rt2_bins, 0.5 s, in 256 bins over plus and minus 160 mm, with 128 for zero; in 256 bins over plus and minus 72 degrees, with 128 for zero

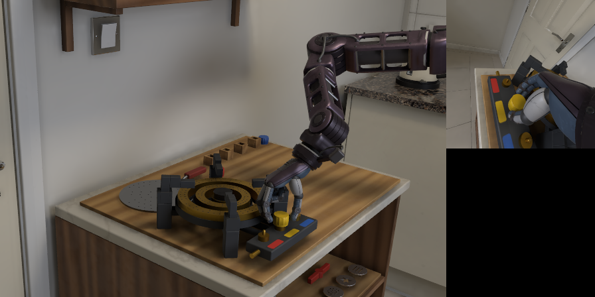R 484 -359 82, 17 17 -97, 71 -70 0, 36, tips 13 15 104, 20 64 105, 5 64 106, -8 34 54, -18 33 50. Base. Camera 1424 184 613, -75 -56 -34, -61 79 5

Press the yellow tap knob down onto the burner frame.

0 128 128 141 128 128 128 142 128 128 128 128 128 128 128 128 128 128 128 128 128 128 128 128 128 128
